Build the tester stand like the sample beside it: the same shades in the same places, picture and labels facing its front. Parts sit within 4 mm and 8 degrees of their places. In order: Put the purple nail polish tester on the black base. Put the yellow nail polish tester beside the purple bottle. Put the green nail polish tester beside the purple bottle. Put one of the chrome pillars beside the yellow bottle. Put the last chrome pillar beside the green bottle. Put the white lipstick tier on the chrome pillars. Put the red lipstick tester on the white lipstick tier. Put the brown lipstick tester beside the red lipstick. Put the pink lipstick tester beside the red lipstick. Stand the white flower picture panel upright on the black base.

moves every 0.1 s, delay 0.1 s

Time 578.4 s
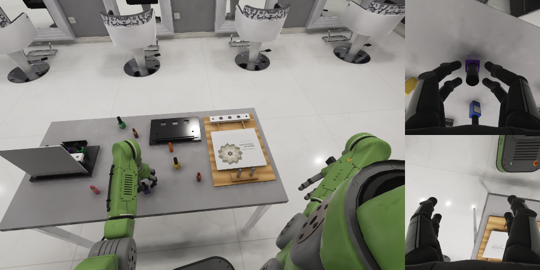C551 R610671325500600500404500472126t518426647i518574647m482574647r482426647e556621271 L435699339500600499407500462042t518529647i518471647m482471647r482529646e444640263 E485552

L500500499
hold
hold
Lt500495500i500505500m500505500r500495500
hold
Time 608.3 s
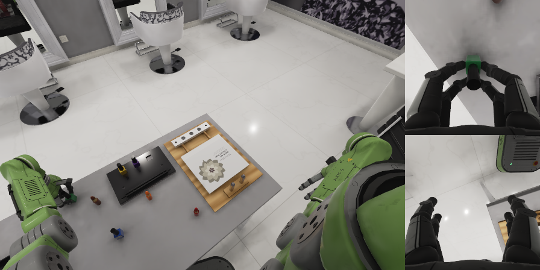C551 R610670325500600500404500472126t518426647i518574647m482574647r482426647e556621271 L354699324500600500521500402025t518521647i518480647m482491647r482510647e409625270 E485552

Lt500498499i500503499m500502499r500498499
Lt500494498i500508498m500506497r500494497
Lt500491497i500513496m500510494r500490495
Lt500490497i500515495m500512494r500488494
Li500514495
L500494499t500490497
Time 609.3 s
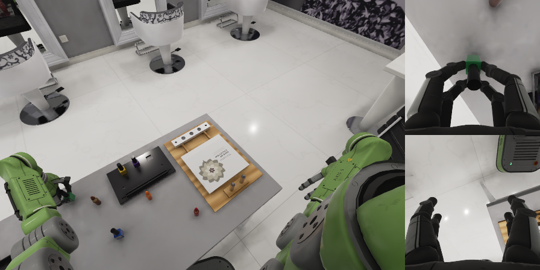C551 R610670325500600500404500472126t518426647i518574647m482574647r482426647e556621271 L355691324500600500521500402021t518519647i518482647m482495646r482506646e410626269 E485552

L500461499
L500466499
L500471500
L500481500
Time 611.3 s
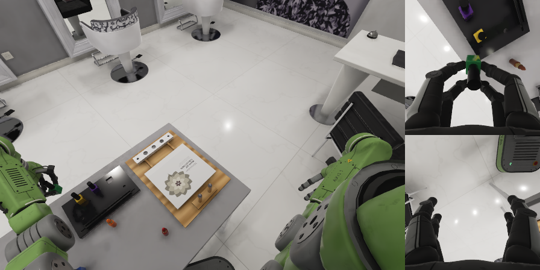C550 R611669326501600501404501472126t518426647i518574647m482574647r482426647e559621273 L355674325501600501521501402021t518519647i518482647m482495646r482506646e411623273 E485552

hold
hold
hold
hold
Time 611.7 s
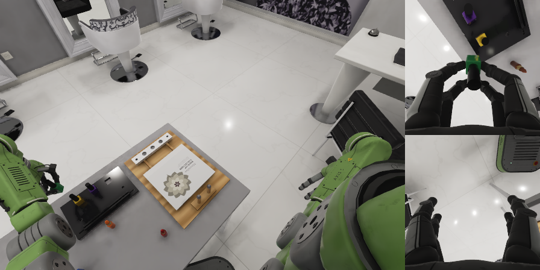C551 R609671325500600500404500472126t518426647i518574647m482574647r482426647e555621270 L354673324499600500521500402021t518519647i518482647m482495646r482506646e407623269 E485552

hold
E509501
E532504
E565508
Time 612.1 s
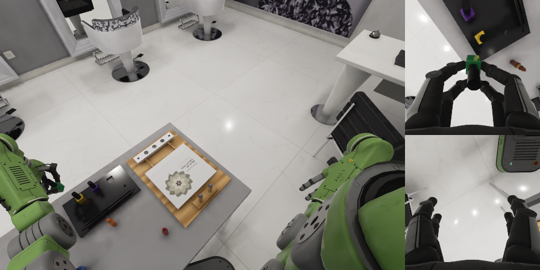C551 R613670321501600500403501476126t518426647i518574647m482574647r482426647e558621269 L358673330500600500517500402021t518519647i518482647m482495646r482506646e411623274 E487552

E592512
E604514
E594513
Lm500510495r500490495 E564509
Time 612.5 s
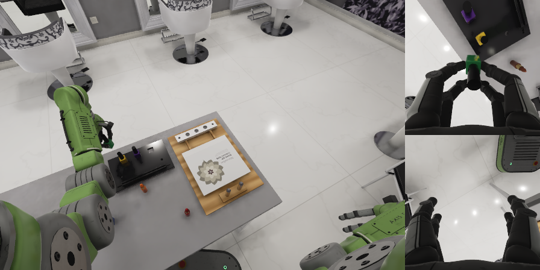C554 R638669271500600500401500515126t518426647i518574647m482574647r482426647e567620244 L406672378500600500478500403021t518519647i518482647m482495646r482506646e432622306 E510555

hold
hold
hold
Lm500509495r500491495
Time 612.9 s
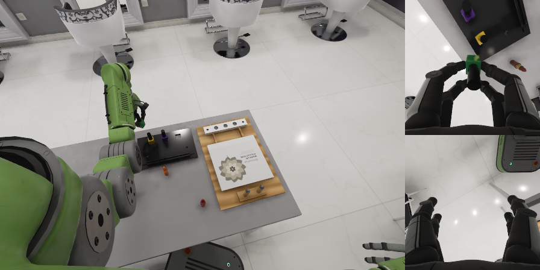C555 R642669255500600500404500526126t518426647i518574647m482574647r482426647e568620236 L424672388500600500467500406021t518519647i518482647m482495646r482506645e442622313 E516556

R500500499
L500499499
hold
L504499502500506500500
L509499506500513500500r500490496
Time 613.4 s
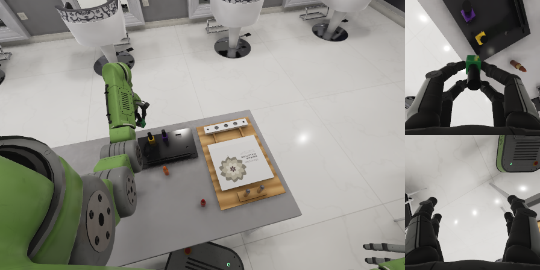C555 R642669255500600500404500527126t518426647i518574647m482574647r482426647e568620236 L424672388500600500463500407021t518519647i518482647m482495645r482506645e442622314 E516556

L515499510500522500500m500510496
L520500514500529500500
L523500516501533500500m500511495
L524499515501534499500r500489495
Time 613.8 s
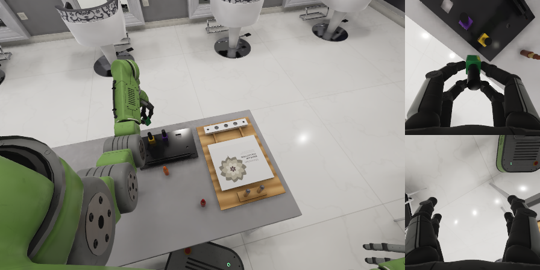C555 R642669255500600500404500527126t518426647i518574647m482574647r482426647e568620236 L432672394500600500431500428021t518519647i518482647m482495645r482506645e445618318 E516556

L524500513500535499500
L523500511500535500500
L523499509501535500500
L523499506501535500500
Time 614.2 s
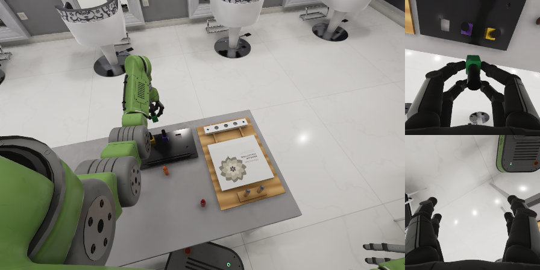C555 R642669255500600500404500527126t518426647i518574647m482574647r482426647e568620236 L442672400500600500404500472021t518519647i518482647m482495645r482506645e449614323 E516556

L523500503500535500500
L524500501500535500500
L523499497500535499500
L523500493500535499500
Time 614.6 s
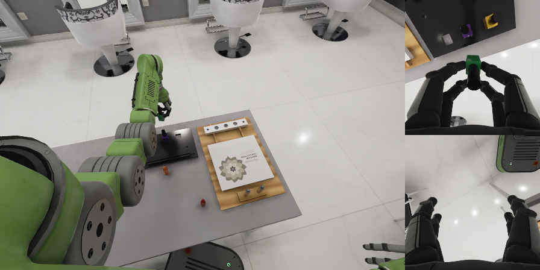C555 R642669254500600500404500527126t518426647i518574647m482574647r482426647e568620236 L452673401500600500403500524021t518519647i518482647m482495645r482506645e453613323 E516556

L522500488500535500500
L522500485501536500500
L522501482500536500500
L522503480500535500500
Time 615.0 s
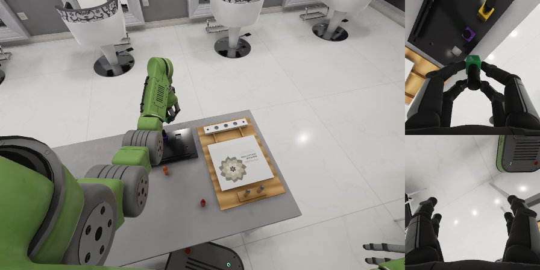C555 R641669255500600500404500527126t518426647i518574647m482574647r482426647e568620236 L462673395500600500428500570021t518519647i518482647m482495645r482506645e458618318 E516556

L522507479500534499500
L520512480500533499500
L516518484500526500500
L511524489499518500500
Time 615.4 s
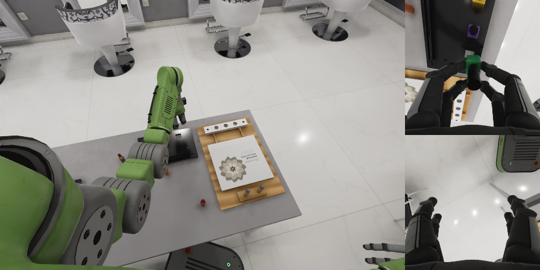C555 R641669255500600500404500527126t518426647i518574647m482574647r482426647e567620236 L471678388500600500467500594021t518519647i518482647m482495645r482506645e461623311 E516556

L505523494499510500500
L501517497
L499510499
L499505499
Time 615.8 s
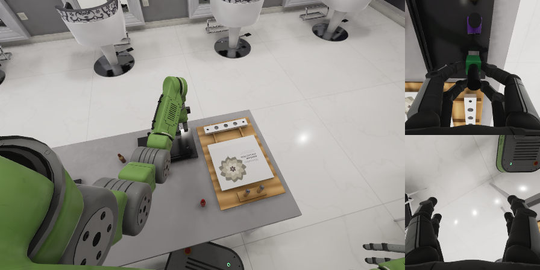C555 R641669255500600500404500527126t518426647i518574647m482574647r482426647e568620236 L472686386500600499476501597021t518519647i518482647m482495645r482506645e462625310 E516556

L499502499
hold
L499500499
hold
hold
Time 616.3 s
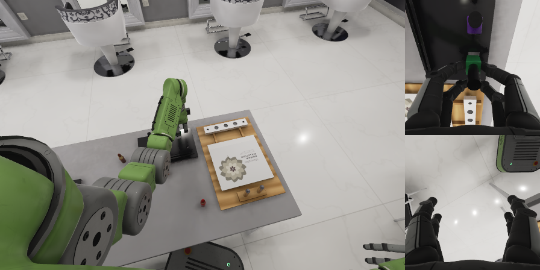C555 R641669255500600500404500527126t518426647i518574647m482574647r482426647e567620236 L472687386500600499475501597021t518519647i518482647m482495645r482506645e461625310 E516556

hold
L500500499
hold
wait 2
L498504499502500500500
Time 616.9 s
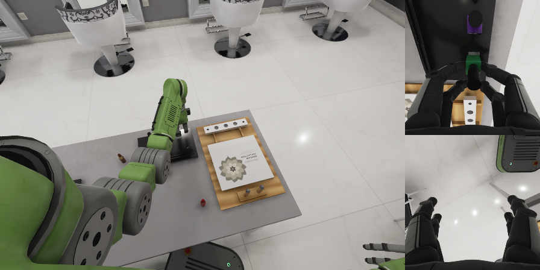C555 R641669255500600500404500527126t518426647i518574647m482574647r482426647e567620236 L472688386500600499475501597021t518519647i518482647m482495645r482506645e462625310 E516556

L497509499
L497512499
L499511500501500499500
L500511499
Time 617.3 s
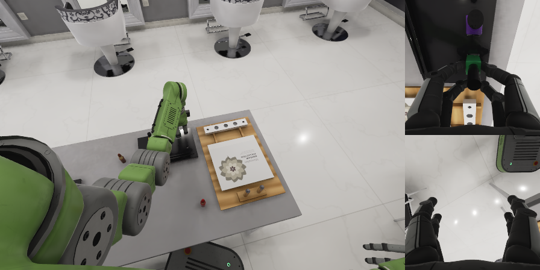C555 R642669255500600500404500527126t518426647i518574647m482574647r482426647e568620236 L472692386500600501475499597021t518519647i518482647m482495645r482506645e461626309 E516556

L499510499
L499505500
L499502499
hold
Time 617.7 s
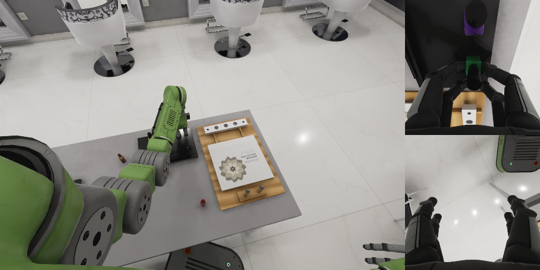C555 R641669255500600500404500527126t518426647i518574647m482574647r482426647e568620236 L472695386501600502475499597021t518519647i518482647m482495645r482506645e461627309 E516556

hold
hold
Lt500495499i500507498m500506498r500494498
Lt500501500i500501500m500501500r500499500
Li500499500m500499500r500501500
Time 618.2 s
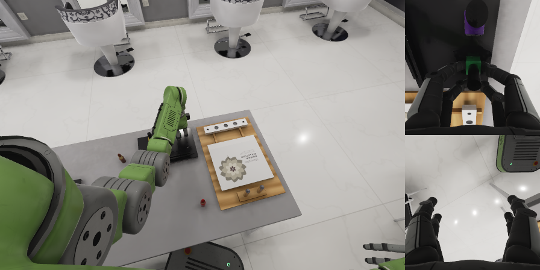C555 R641669255500600500404500527126t518426647i518574647m482574647r482426647e567620236 L472695386501600502475499597024t518521647i518481647m482493646r482508646e461627309 E516556

Lt500501500i500498500m500498500r500502500
Lt500502499m500498499r500502499
Lt500503500i500497500m500497500r500503500
Lt500508500i500492500m500487501r500513501
Lt500510500i500490500m500480501r500519501
Lt500506500i500493500
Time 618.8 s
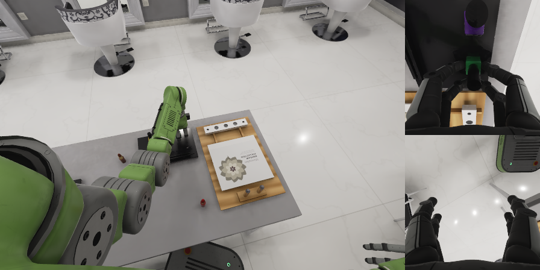C555 R642669255500600500404500527126t518426647i518574647m482574647r482426647e568620236 L472695386501600502475499597035t518526647i518476647m482486646r482515646e461627309 E516556

Lt500501500m500489500r500511500
Lt500498500m500495500
hold
L499495500
